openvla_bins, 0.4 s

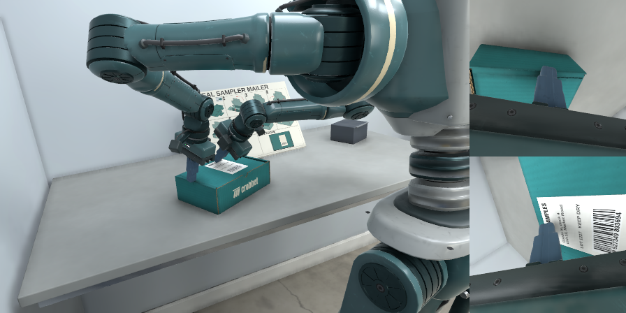R -51 4 981, -48 56 67, 59 78 -23, 0. L -119 56 871, -15 85 51, -75 -43 51, 0. Base. Camera 421, -7 -94 -33

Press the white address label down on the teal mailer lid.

145 143 119 128 128 127 0 128 128 128 128 128 128 1 128 128 128
